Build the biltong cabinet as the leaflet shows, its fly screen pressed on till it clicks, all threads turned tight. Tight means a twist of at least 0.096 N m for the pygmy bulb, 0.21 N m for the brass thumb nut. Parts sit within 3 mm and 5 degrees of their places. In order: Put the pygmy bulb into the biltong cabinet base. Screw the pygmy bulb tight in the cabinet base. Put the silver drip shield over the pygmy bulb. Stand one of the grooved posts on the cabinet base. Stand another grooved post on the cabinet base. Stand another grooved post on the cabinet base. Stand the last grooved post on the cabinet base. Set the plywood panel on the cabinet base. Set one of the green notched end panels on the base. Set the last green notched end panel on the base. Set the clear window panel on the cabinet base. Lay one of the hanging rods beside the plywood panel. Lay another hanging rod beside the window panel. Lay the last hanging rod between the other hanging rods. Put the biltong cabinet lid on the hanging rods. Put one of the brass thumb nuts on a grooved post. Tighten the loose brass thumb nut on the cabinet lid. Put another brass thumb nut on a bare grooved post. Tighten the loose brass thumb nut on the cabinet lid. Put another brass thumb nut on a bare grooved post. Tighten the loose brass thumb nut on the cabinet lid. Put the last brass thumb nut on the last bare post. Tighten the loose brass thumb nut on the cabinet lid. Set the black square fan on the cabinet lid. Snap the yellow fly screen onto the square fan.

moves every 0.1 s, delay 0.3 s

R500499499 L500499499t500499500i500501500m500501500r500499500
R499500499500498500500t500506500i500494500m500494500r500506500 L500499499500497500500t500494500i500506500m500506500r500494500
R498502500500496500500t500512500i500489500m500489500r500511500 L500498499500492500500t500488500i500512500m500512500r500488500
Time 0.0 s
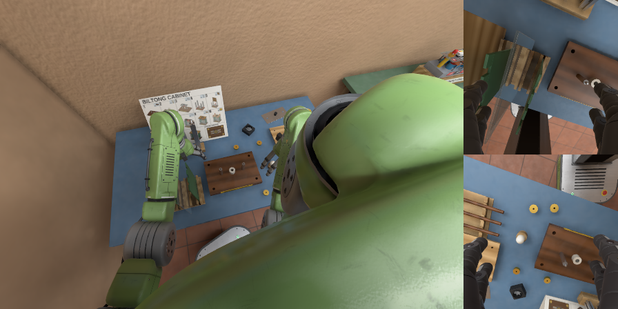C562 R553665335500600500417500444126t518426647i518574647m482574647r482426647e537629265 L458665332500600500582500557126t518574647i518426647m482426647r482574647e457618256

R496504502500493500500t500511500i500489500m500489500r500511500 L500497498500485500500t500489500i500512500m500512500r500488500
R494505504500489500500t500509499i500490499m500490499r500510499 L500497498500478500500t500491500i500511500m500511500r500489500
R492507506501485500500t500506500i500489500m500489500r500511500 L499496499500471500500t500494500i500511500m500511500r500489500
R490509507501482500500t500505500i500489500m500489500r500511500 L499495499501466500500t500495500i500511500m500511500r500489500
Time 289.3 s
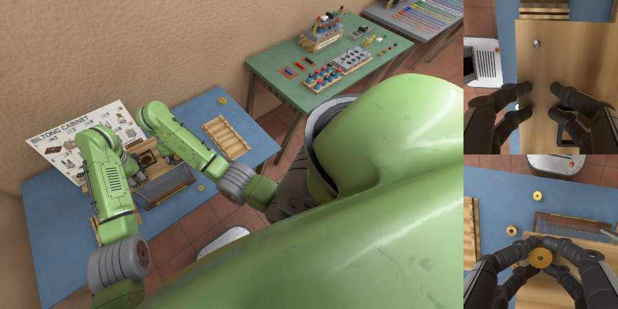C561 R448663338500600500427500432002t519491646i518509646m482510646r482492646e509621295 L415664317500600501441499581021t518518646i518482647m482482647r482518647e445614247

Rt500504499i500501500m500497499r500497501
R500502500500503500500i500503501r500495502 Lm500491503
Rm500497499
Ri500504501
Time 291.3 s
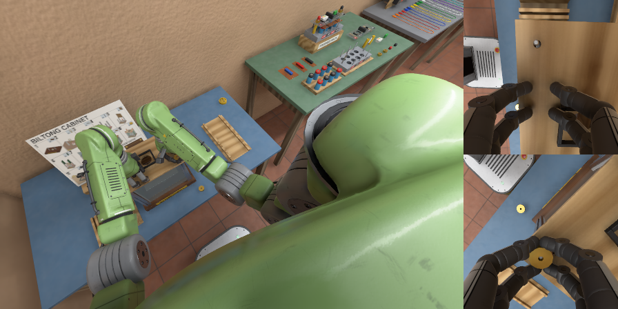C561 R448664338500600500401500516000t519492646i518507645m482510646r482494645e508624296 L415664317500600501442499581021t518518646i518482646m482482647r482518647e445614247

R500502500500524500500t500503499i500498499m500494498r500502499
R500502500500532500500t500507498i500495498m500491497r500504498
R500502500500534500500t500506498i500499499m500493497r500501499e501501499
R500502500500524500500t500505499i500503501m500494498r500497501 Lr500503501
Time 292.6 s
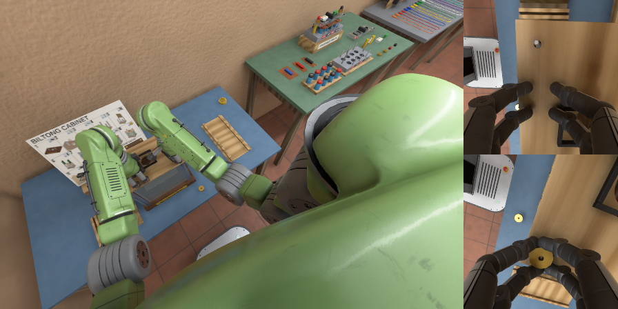C561 R448664338500600500414500550000t519491646i518505645m482510646r482496644e508625296 L415664317500600501442499581020t518518646i518482646m482482647r482518647e445614247

R500497499t499496500i500501499m500503500r500500499 L501500497
Rt500497500i500502499m500504500r500499499 L502498497m500492502
R501496499t500495500i500505500m500505500r500495500 L502496497i500498501r500501500
Rt500493500i500513501m500508500r500487501 Li500504499m500497500r500499499
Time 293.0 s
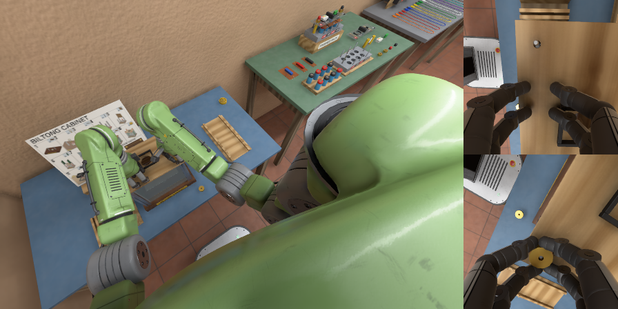C562 R449664338500600500408500539000t518489646i518506645m482511646r482495645e509624295 L415663316500600500442500581024t518518646i518479648m482480648r482519647e446613246

Ri500516502m500506500r500483502 Li500506498m500503499r500498499
Ri500516502m500503500r500483502 L501499499m500507498
Ri500508501r500492501 Lm500507498
Ri500500501r500500501
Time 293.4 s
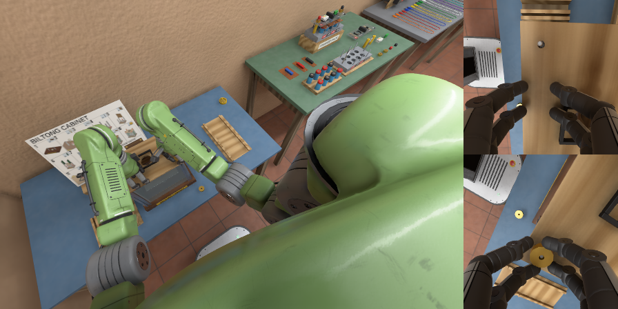C562 R449663337500600500408500539014t518483646i518512645m482518646r482488645e509624295 L416662315500600500442500581025t518518646i518478648m482474649r482519647e446613245

Ri500496500r500504500
hold
R501502499r500502500 L501501499m500501500
hold
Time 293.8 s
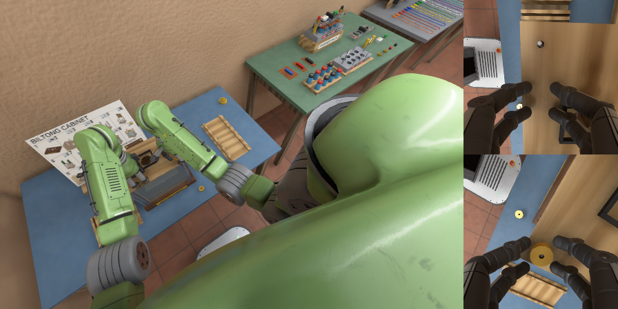C562 R449663338500600500408500540025t518481646i518522647m482519646r482478647e509624295 L416662315500600500442500581021t518518646i518481647m482481647r482518647e446613245

hold
R501498499 L501499499
R501491499e499491501 L501494499
R501484500e499485501 L501488499
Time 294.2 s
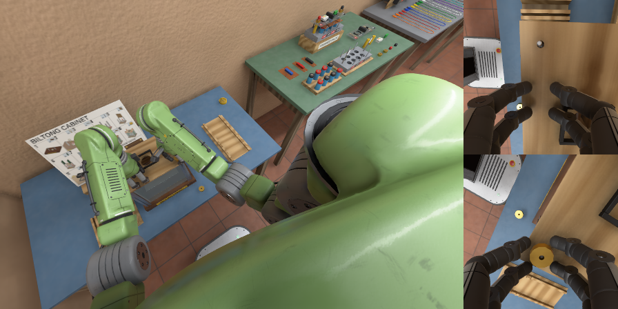C562 R449663337500600500408500540023t518481646i518519646m482519646r482481647e509624295 L416663315500600500442500581021t518518646i518481647m482482647r482518647e446613245

R501480500500497500500e499482501 L501483499
R502481500500494500500t500497500i500503500m500503500r500497500e499482501 L501482499t500503500i500497500m500497500r500503500
R504484502500490500500e501483501 L501485499t500504500m500496500r500504500
R506489504500486500500e502485501 L501490499i500497500
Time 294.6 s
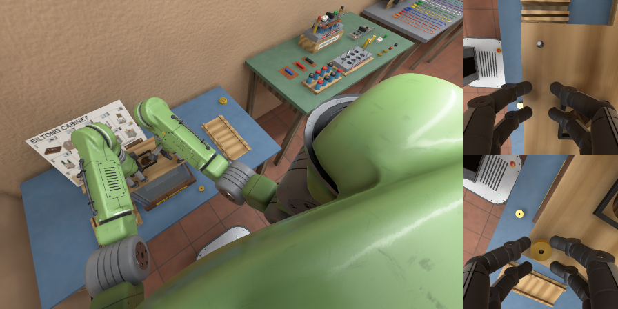C562 R449659338500600500408500539023t518481646i518519646m482519646r482481647e509621295 L416660315500600500442500581021t518518646i518481647m482482647r482518647e446612245

R507492506500483500500
R508494506500482500500
R509496507500482500500
R510497508500482500500
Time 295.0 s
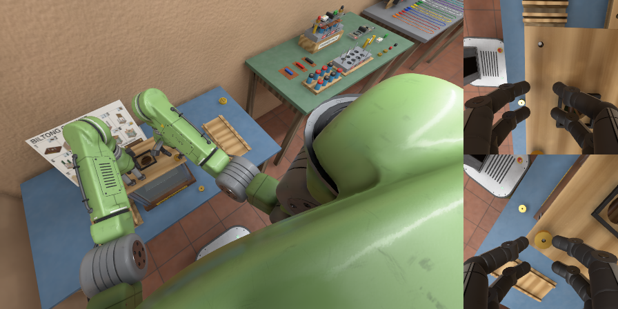C562 R450653339500600500403500523028t518478646i518522647m482522646r482478647e509614295 L416654315500600500442500581028t518522646i518479647m482478647r482522647e446609246

R511500508500481500500
R511502508500481500500
R510504508501481500500
R510505508501481500500
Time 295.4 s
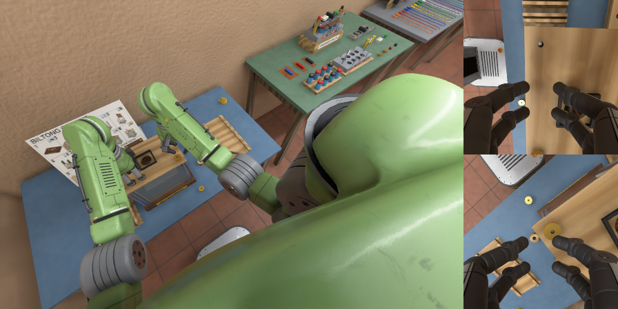C562 R454652343500600500400500496028t518478646i518522647m482522646r482478647e511611296 L416654315500600500442500581028t518522646i518478647m482478647r482522647e446609246

R510506508500480500500
R510508507500479500500
R510510508500478500500
R510511507500477500500
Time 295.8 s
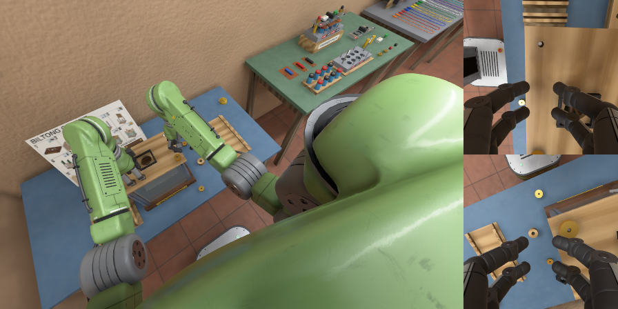C562 R458654346500600500405500468028t518478646i518522647m482522646r482478647e513611296 L416654315500600500442500581028t518522646i518478647m482478647r482522647e446609246

R509511507500476500500
R509512506501476500500
R508514505501476500500e503499500
R507515505500476500500e503500501 L500499499
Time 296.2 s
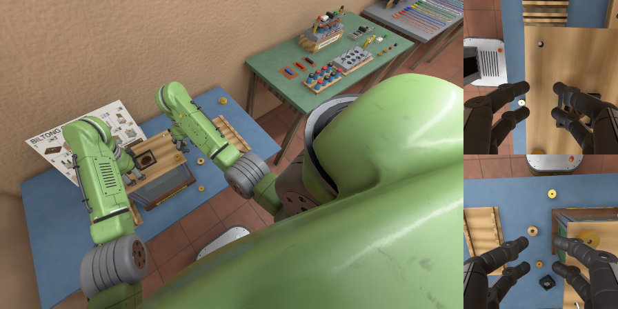C562 R462658350500600499421499439028t518478646i518522647m482522646r482478647e515612297 L416654315500600500442500581028t518522646i518478647m482478647r482522647e446609246

R507516506500474500500e502504502
R506518505501472500500e502506502
R505519504501471500500e501505501
R504519503500471500500e501504501
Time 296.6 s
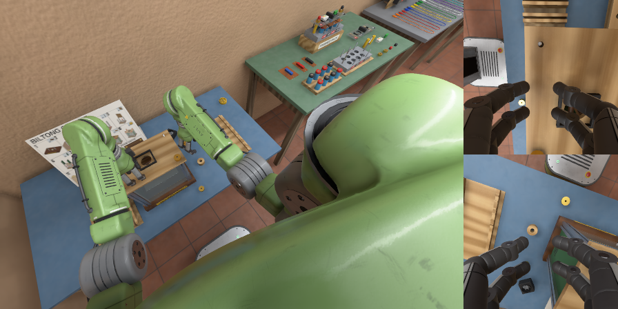C562 R465664353500600500448500415028t518478646i518522647m482522646r482478647e517612297 L416654315500600500442500581028t518522646i518478647m482478647r482522647e446608246

R503519503500471500500
R502520502500471500500
R501521502501470500500
R500521501501469501500
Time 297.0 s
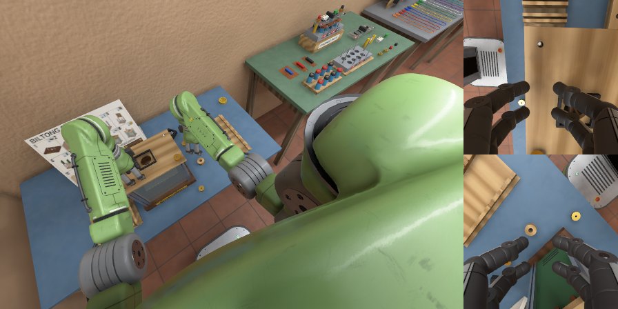C562 R466672355500600500489500401028t518478646i518522647m482522646r482478647e518613297 L416653315500600500442500581028t518522646i518478647m482478647r482522647e445608246

R500520500500470501500
R500517500500474500500
R500512500500481500500
R500508499501488500500
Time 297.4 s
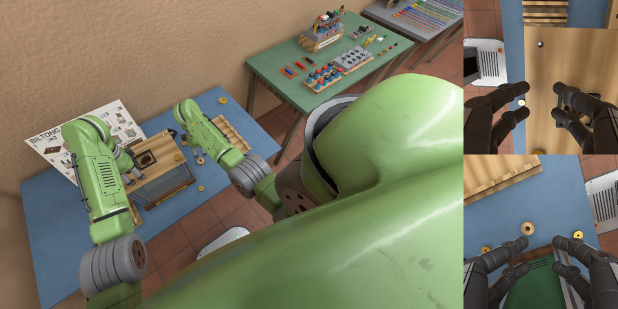C562 R467681356500600500533500406028t518478646i518522647m482522646r482478647e518615298 L416653315500600500442500581028t518522646i518478647m482478647r482522647e446608246

hold
hold
R500499499500500501500
hold
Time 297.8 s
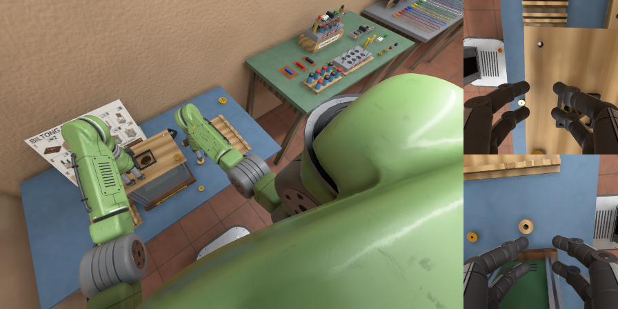C562 R466686356501600500555500417028t518478646i518522647m482522646r482478647e517616298 L416653315500600500442500581028t518522646i518478647m482478647r482522647e446608246

hold
hold
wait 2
R501498499
hold
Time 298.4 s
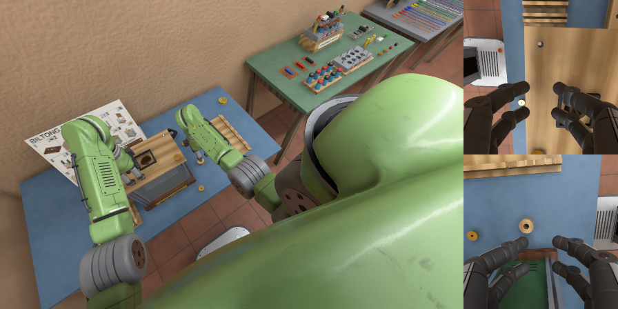C562 R466686356500600500555500417028t518478646i518522647m482522646r482478647e517617298 L416653315500600500442500581028t518522646i518478647m482478647r482522647e446608246

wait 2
B502500500
B510500500
B521501500
L499501502 B532502500
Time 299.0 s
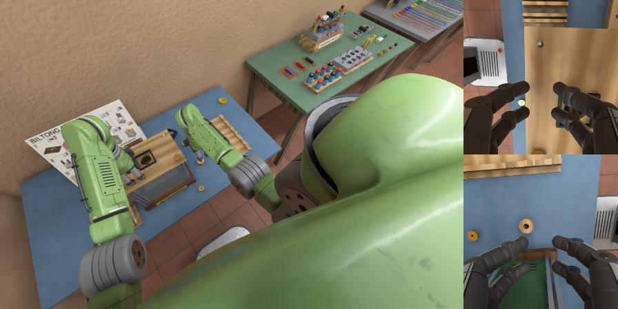C562 R466686356500600500555500417028t518478646i518522647m482522646r482478647e517617298 L416653315500600500442500581028t518522646i518478647m482478647r482522647e445608246

R497503503499500499500 B540502500
B546502500
B550502500
B550502500
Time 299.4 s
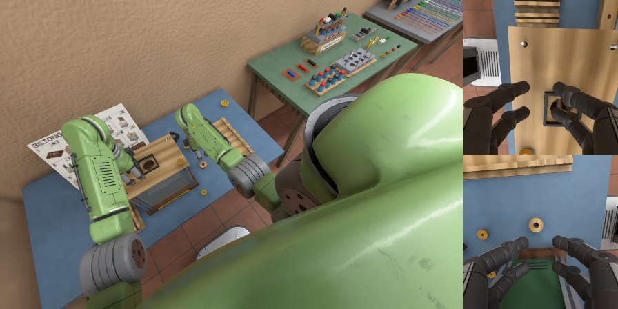C561 R465686358499600501555501417028t518478646i518522647m482522646r482478647e517617299 L415653316499600500442499581028t518522646i518478647m482478647r482522647e445608247

B547501500
B541501500
B533501500
B524501500
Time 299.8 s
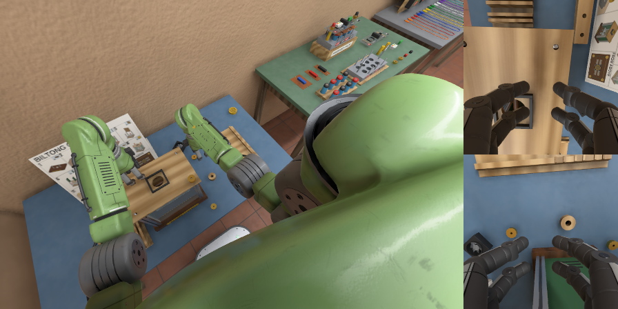C562 R467687356500600500555499417028t518478646i518522647m482522646r482478647e519616296 L416654315500600500442500581028t518522646i518478647m482478647r482522647e448608243

B513501500
hold
hold
hold
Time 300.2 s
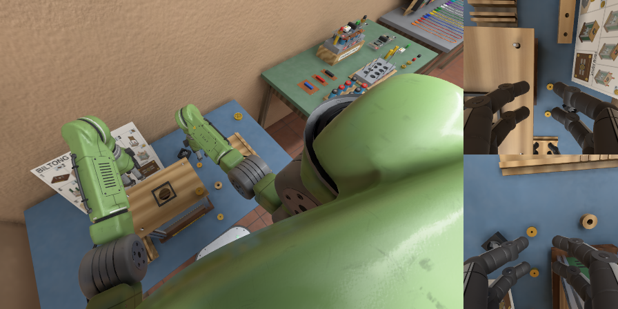C562 R467686355500600500555499417028t518478646i518522647m482522646r482478647e519616296 L416654314500600500442500581028t518522646i518478647m482478647r482522647e447608244

hold
hold
hold
hold
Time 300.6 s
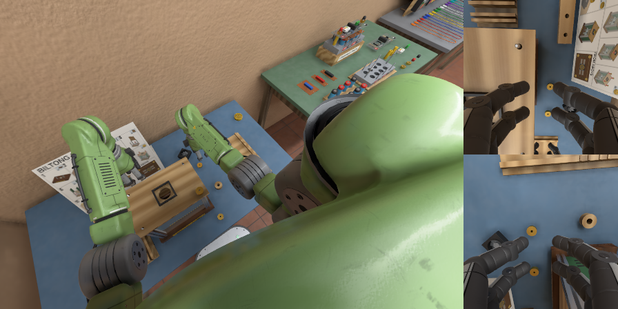C561 R466686356500600500555500417028t518478646i518522647m482522646r482478647e517617299 L416653315500600500442500581028t518522646i518478647m482478647r482522647e445608247

hold
hold
hold
R500505500
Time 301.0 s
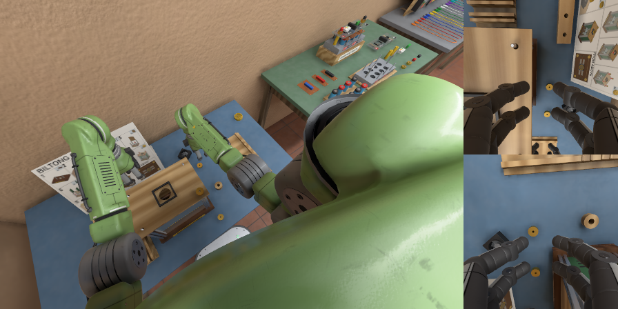C562 R466686356500600500555500417028t518478646i518522647m482522646r482478647e517616298 L416654315500600500442500581028t518522646i518478647m482478647r482522647e446608246

R498514502
R495526503
R493534504500499500500
R493539504
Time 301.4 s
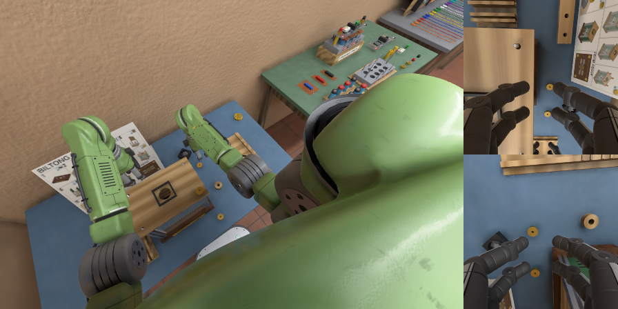C562 R466688357500600500555500417028t518478646i518522647m482522646r482478647e517617299 L415653316500600500442500581028t518522646i518478647m482478647r482522647e445608246

R494539504501499501500
R495533503501499501500
R496525502
R498517501
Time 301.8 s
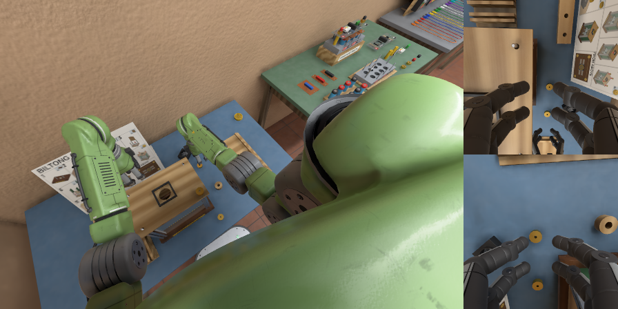C562 R463703358501600499556499417028t518478646i518522647m482522646r482478647e513620302 L416653315500600500442500581028t518522646i518478647m482478647r482522647e446608246

R499511500
R500504500
hold
hold
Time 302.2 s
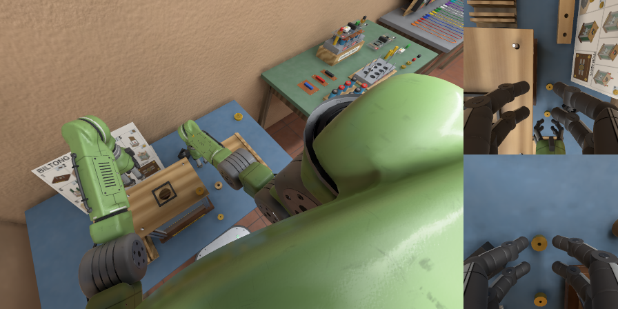C562 R462713360500600500557499418028t518478646i518522647m482522646r482478647e510622306 L416653315500600500442500581028t518522646i518478647m482478647r482522647e446608246

hold
hold
hold
R500499500
R500498500
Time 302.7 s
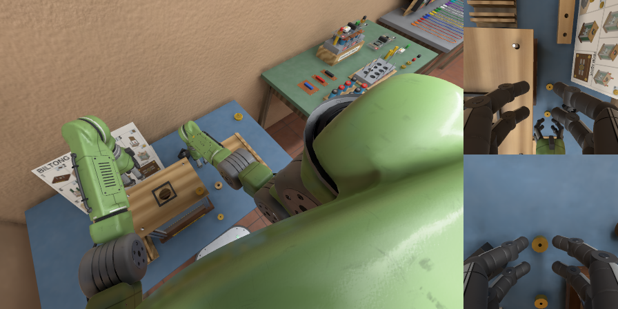C562 R462714360500600500557500418028t518478646i518522647m482522646r482478647e510622306 L416653315500600500442500581028t518522646i518478647m482478647r482522647e446608246

hold
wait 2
R498506498
R496513496
R496517496
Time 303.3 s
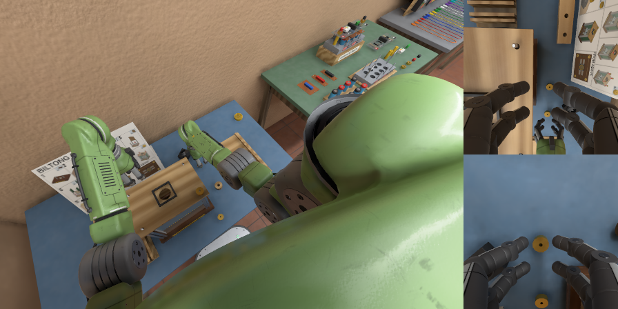C562 R461713360500600500557500418028t518478646i518522647m482522646r482478647e510622306 L416653315500600500442500581028t518522646i518478647m482478647r482522647e446608246

R497518497
R498519498
R500518498t500502500i500497500m500498500r500503500
R500513499t500504500i500495500m500496500r500505500
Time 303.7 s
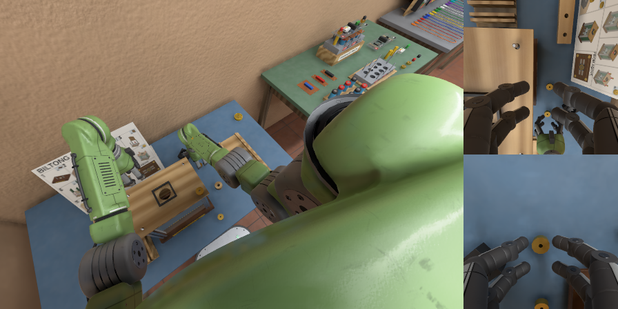C562 R460718359500600500557500418028t518478646i518522647m482522646r482478647e507622308 L416653315500600500442500581028t518522646i518478647m482478647r482522647e446608246

R501509499t500504500r500505500
R501504499t500504500i500495500m500496500r500505500
Rt500504500i500495500m500496500r500505500
Rt500504500i500495500m500496500r500505500
